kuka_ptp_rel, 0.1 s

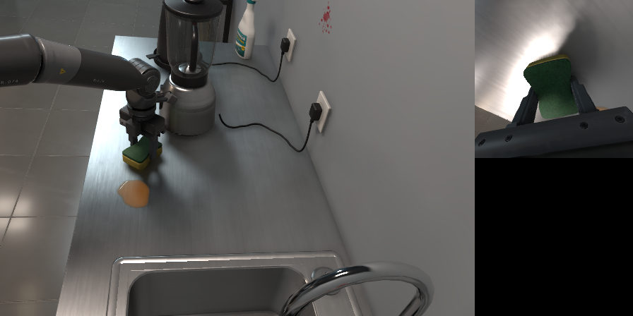R joints -22 39 19 81 -13 62 -10, 598 366 23, 0 0 -100, 80 -60 0, 52. Camera 650 -467 751, 18 73 -66, 98 -13 13

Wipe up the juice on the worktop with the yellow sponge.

PTP_REL {A1 0.36, A2 -1.28, A3 -0.22, A4 1.27, A5 0.51, A6 -0.07, A7 0.97}
GRIP(51.0)
